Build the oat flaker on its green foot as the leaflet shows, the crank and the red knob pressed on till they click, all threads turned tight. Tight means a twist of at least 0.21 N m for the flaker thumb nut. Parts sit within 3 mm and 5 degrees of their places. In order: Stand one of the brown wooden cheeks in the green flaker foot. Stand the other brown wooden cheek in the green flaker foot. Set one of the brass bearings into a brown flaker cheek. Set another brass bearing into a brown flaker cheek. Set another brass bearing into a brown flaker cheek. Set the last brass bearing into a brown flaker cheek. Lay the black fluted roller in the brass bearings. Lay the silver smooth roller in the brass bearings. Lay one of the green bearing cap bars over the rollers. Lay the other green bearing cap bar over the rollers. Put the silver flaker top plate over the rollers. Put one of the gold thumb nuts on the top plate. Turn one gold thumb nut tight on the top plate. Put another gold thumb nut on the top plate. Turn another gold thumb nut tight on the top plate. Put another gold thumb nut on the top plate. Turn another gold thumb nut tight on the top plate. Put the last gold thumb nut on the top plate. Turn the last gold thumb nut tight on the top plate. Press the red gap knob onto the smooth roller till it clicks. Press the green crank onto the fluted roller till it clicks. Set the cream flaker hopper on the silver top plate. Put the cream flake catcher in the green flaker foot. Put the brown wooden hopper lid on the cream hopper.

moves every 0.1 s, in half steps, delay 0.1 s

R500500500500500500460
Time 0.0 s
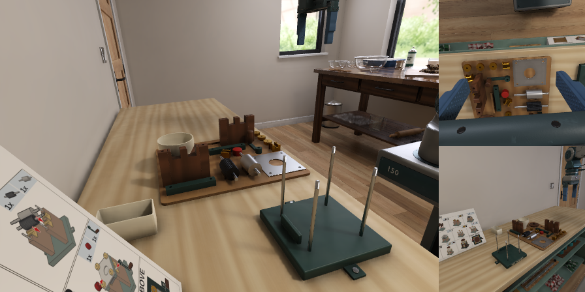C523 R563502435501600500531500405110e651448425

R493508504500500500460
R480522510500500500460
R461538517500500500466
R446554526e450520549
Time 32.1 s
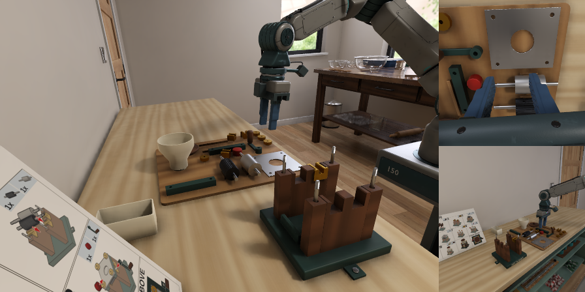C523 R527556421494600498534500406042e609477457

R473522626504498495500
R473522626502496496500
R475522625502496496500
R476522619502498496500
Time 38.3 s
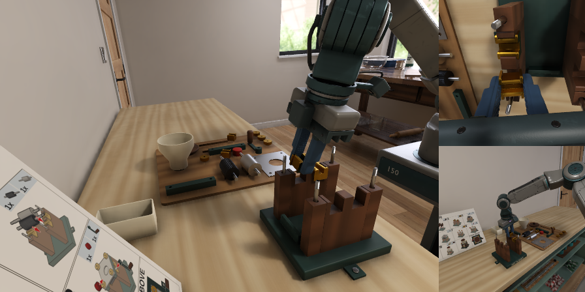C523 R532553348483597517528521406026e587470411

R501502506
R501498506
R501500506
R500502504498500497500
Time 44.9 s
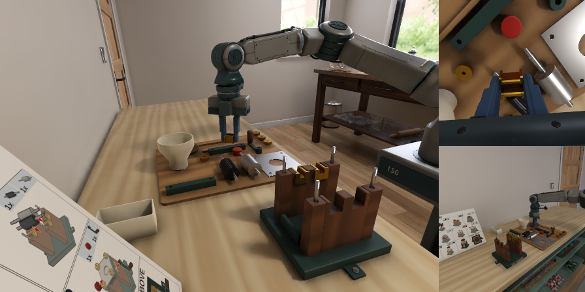C523 R503559410499600500594501467026e584495449

R543416397493522500500
R547434388493530500500
R550452381491536501500
R553472375490542499500
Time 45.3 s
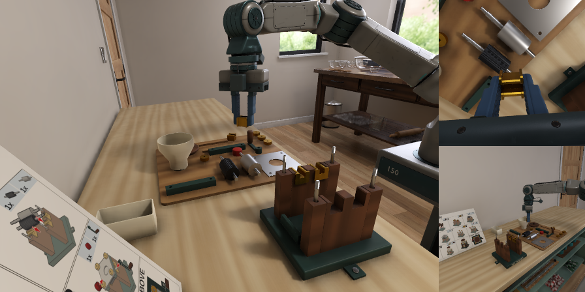C523 R513543388498600496586499450026e587484441

R553486372487544498500
R552496370487546498500
R552498370486548497500
R555498371488548496500
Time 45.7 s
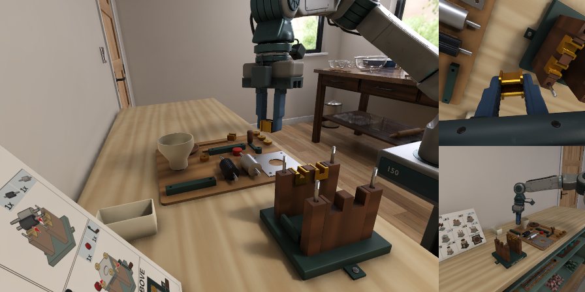C523 R524541361496599489566494425026e588477431

R553500372487548494500
R549508377487546494500
R545518389488542496500
R531532428491528496500
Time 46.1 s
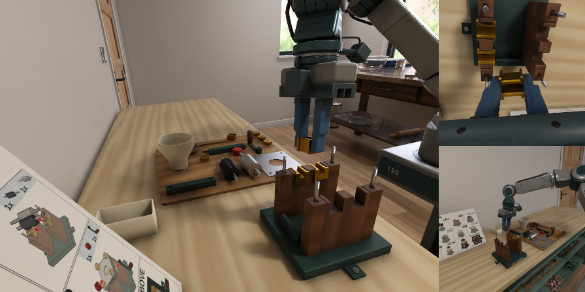C523 R535542335495598482537485408026e587471417

R515540467495512499500
R501528495497504499500
R500510500
hold
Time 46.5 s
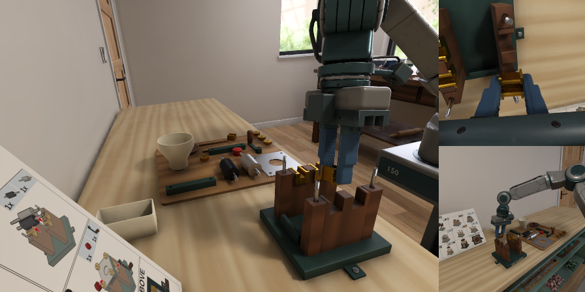C523 R538548328494598479528481406026e586472415

hold
hold
hold
R500516500
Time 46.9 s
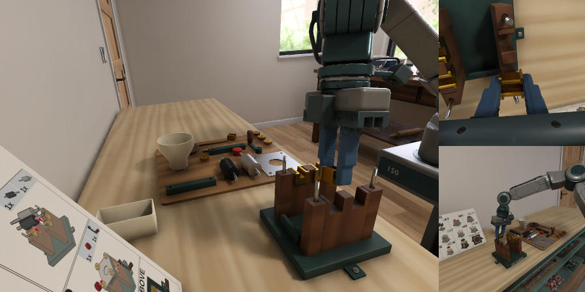C523 R538548328494598479528482406026e586472415

R499530498
R499530498
R500516500
R501506502
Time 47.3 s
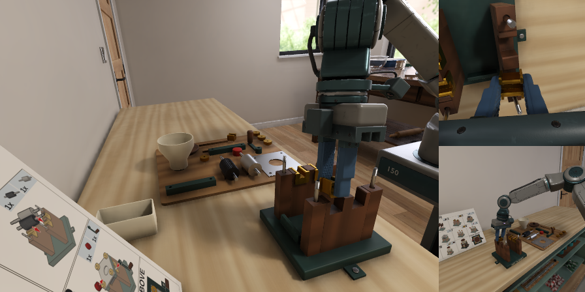C523 R538553328494598479528482406026e585474415

R502502499
R502500496
R504500495
R503500498503498498500
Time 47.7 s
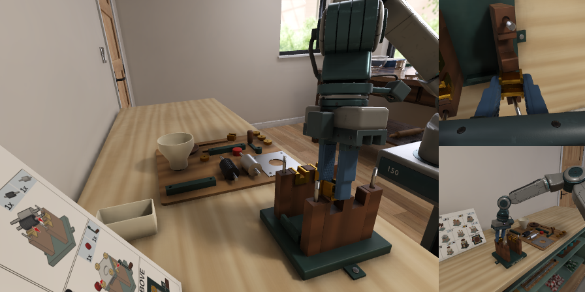C523 R539554327493598479528482406026e584474415

R503502498508498498500
R501506497516498495500
R501510497522500494500
R499516498525500494500
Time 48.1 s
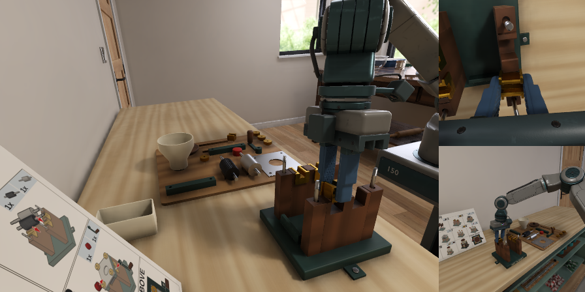C523 R539555327497599490528491405026e582475409

R499520498522500494500
R500522500514500496500
R500520500506500499500
R500512500
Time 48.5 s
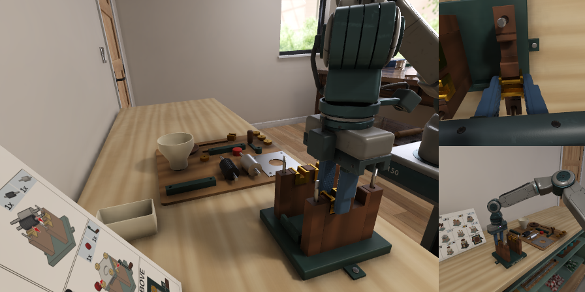C523 R539559327499600501528501404026e579477402

hold
hold
R500502500500500500516
hold
hold
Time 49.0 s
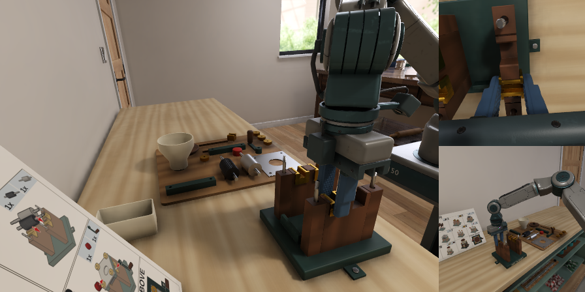C523 R539560327499600501528501404042e579477402

hold
R500488500
R500468500
R499444505500498500500
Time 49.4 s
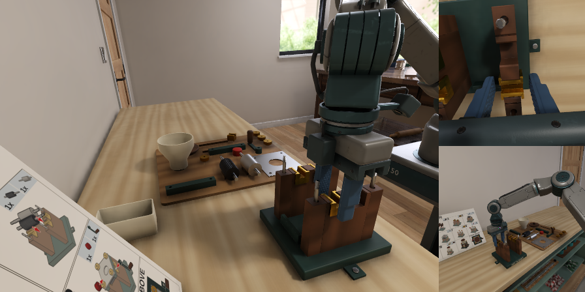C523 R539558327499600501528501404042e580477402

R497426514
R490438541500492500500
R480472582500484500500
R472502615500478500500
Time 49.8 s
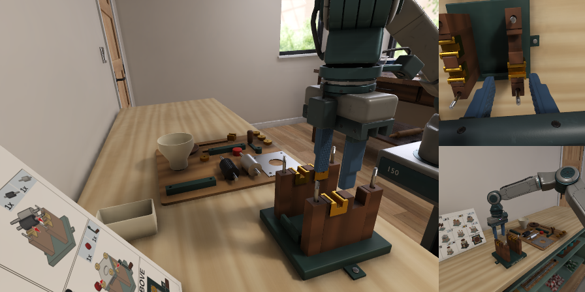C523 R537546333499600501533501406042e584473409

R468514625500476500500
R470518624502476499500
R468520622502476499500
R468520625500476500500
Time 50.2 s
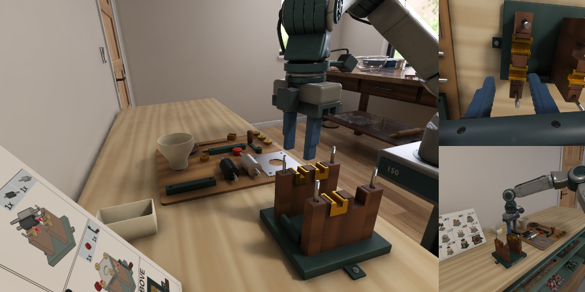C523 R530549358500600501548501412042e588474426

R470518624500476500500
R470518624500476500500
R470518624500476500500
R470518624502476499500
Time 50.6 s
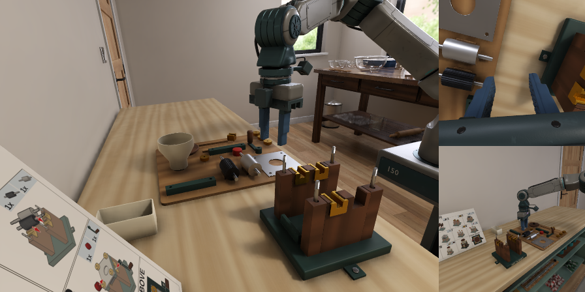C523 R524553385500600501563501423042e592479442

R470518624502476499500
R468518622500476500500
R470520624500476500500
R470518624501476502500
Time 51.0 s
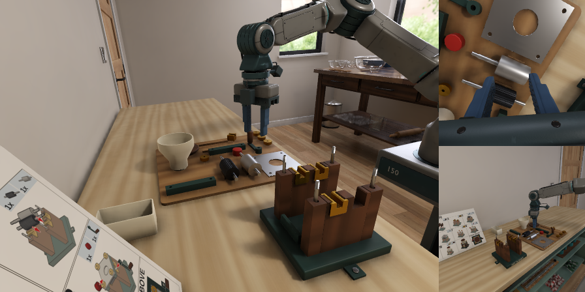C523 R517557411501600500576500435042e594487454

R470518624501476502500
R470518624500476500500
R468520622502476499500
R469520619503476501500
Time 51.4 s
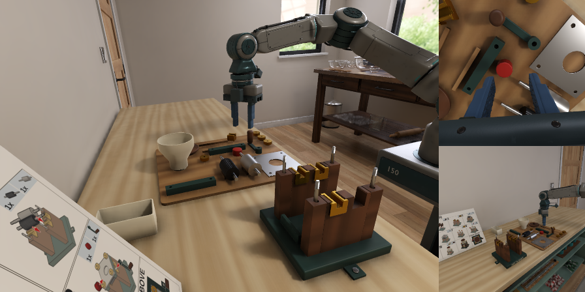C523 R510560437501600500586499449042e595496462

R472516615501476502500
R476514599501480502500
R481510570500486500500
R488506538502492499500
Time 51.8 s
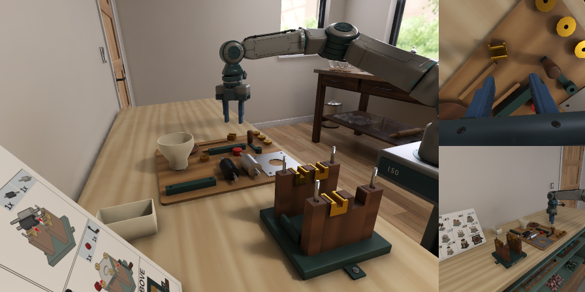C523 R504564459501600500593500463042e593504465

hold
R499500503
R502500499501500502500
hold
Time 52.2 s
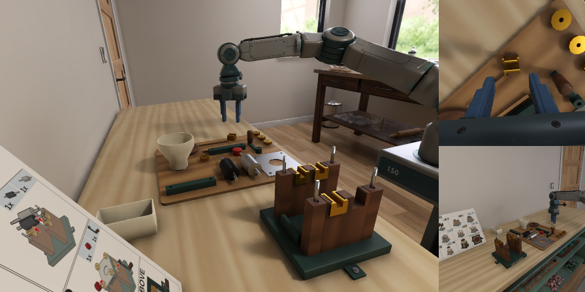C523 R503564462501600501594499466042e592504464

hold
hold
R498522501
R498548501
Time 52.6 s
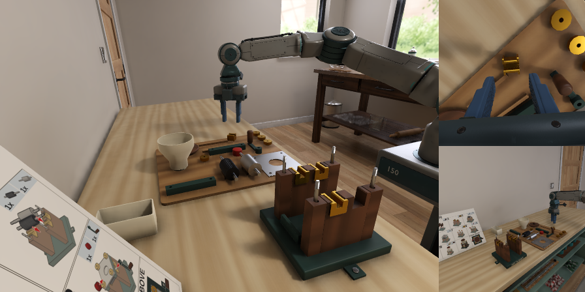C523 R503564462500600501594500466042e592505465

R498568501
R500566500
R500554500
R500538500
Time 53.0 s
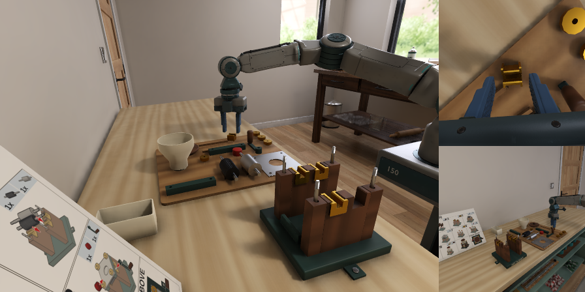C523 R503578462501600501594500466042e591511467

R499520498
hold
hold
hold
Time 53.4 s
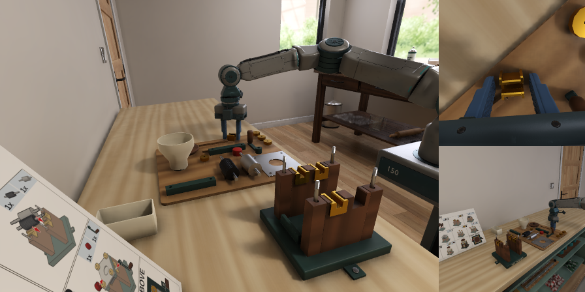C523 R503581462501600501594500466042e591512467

hold
R500500500500500500473
hold
hold
hold
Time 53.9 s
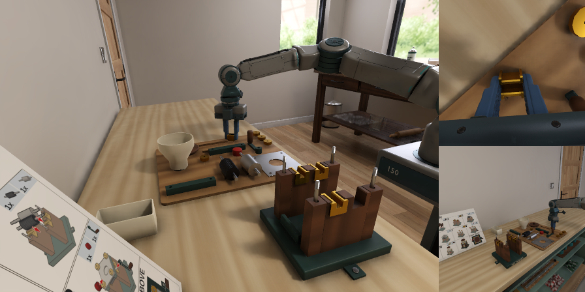C523 R503581462500600501594500466026e591512467

R502496499
R502478496
R504456488
R513436459498504501500
R525428429498508501500
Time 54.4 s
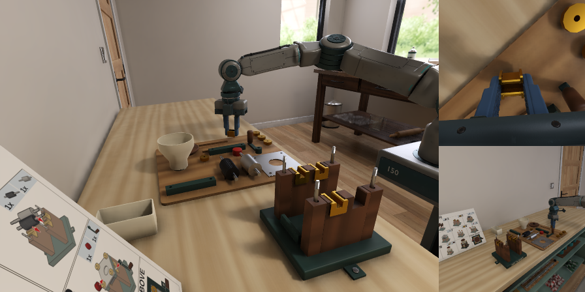C523 R504574459500600501594500465026e593507467

R533430403496514500500
R537436391496518500500
R539446383495522499500
R542454376493524500500
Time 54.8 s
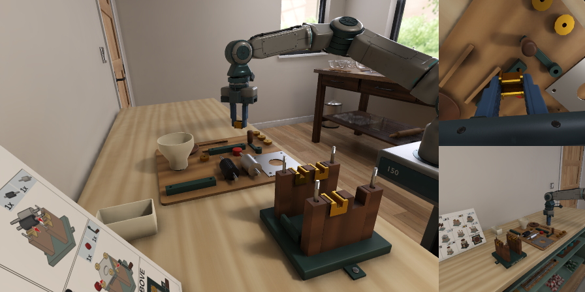C523 R512560437499600499588500453026e598494463

R543462374491528501500
R541468375490530499500
R542470372490530499500
R542472372490532499500
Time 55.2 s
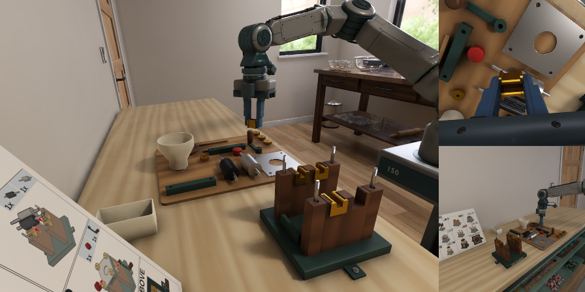C523 R521554411498600493577497436026e600484457

R543472374490532499500
R543472374492532498500
R542472372491530496500
R542472372489530497500
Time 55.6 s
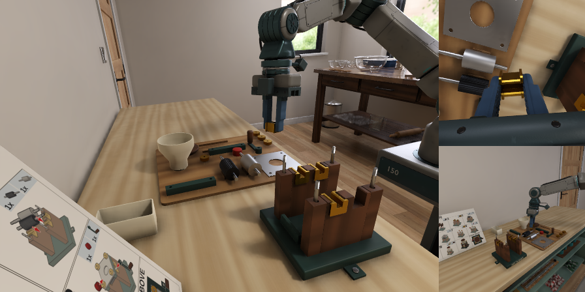C523 R530548384497599488560492420026e601475446

R541474375489530497500
R543478374491530496500
R542488372492528495500
R542498372493524497500
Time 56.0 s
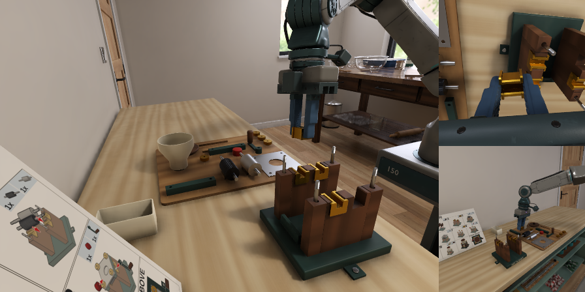C523 R539544357495598483541486410026e600467433

R539510378492520498500
R538516388493516497500
R529518417495512499500
R520516444497508499500
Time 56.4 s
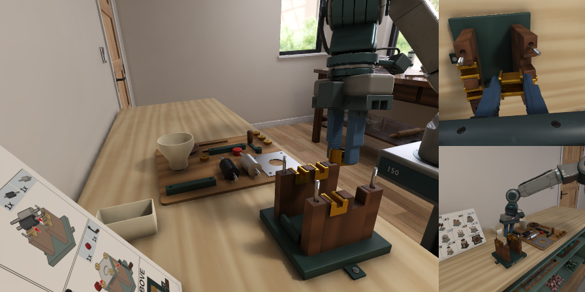C523 R547547334494598479529482406026e596465419

R510508473
R502502492
hold
hold
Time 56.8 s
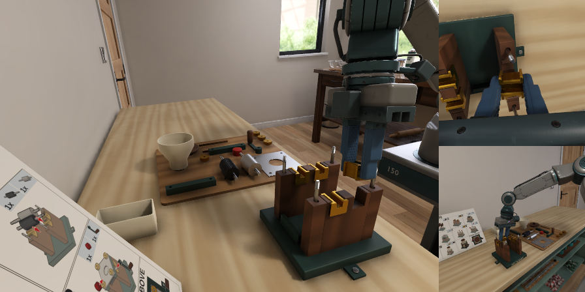C523 R548548331494598479528481406026e595465417

hold
hold
R500508500
R500518500
R499522498
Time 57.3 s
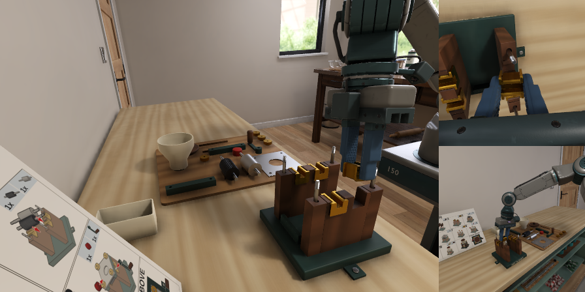C523 R548550331494598479528481406026e594465416

R499518498
R500514500
R500512500
R502508499
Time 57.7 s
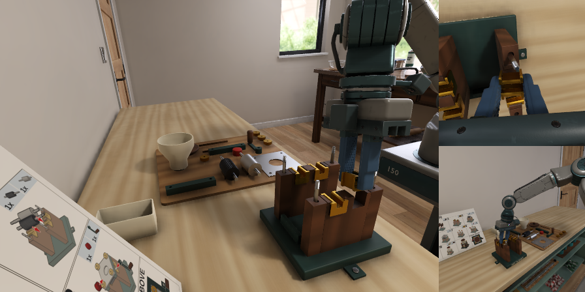C523 R548553331494598479528481406026e593466416

R503504498
R505500497
hold
R502500496502500499500
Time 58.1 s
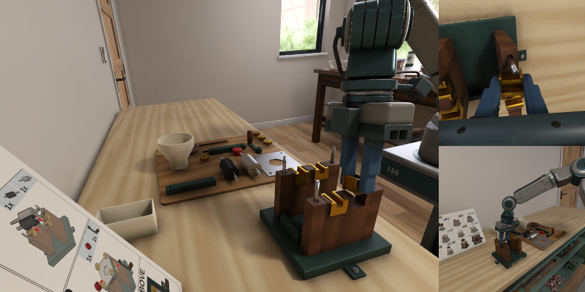C523 R549554330494598479528481406026e593466416

R502504496508500498500
R501508497516500495500
R501510497522498494500
R501514497524498493500
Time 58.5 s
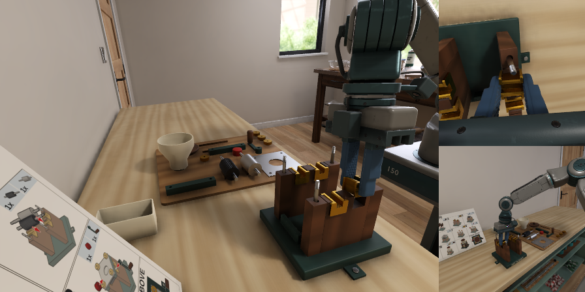C523 R549555330497599489528491404026e591467410

R500518500522500494500
R500522500514500496500
R500522500506500499500
hold
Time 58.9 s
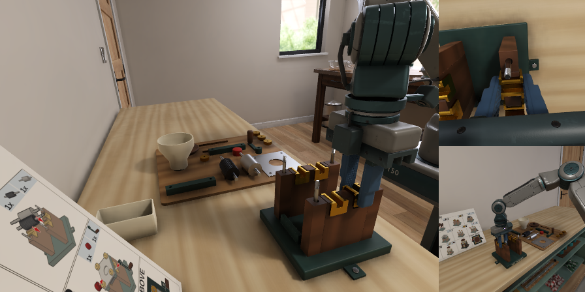C523 R549559330500600501528501404026e587470404

hold
hold
R500502500500500500540
R500502500500500500540
R500502500500500500540
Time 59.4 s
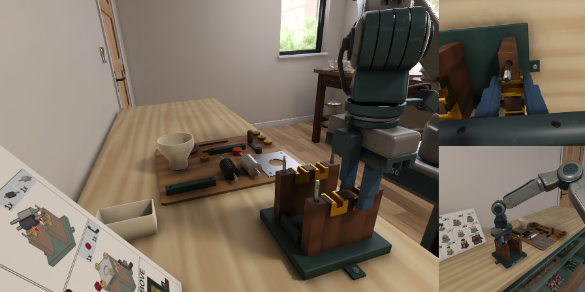C523 R549560330499600501528501404050e586470404

R500500500500500500513
hold
hold
R500488500
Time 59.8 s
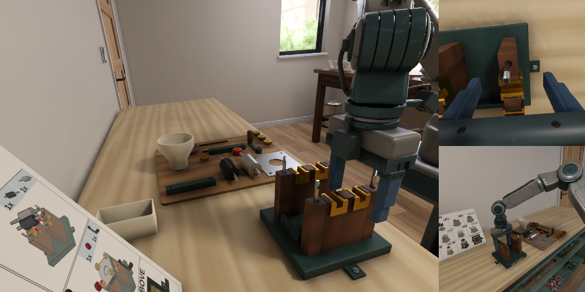C523 R549560330499600501528501404078e586470404

R500468500
R498444504
R494424509
R480424529
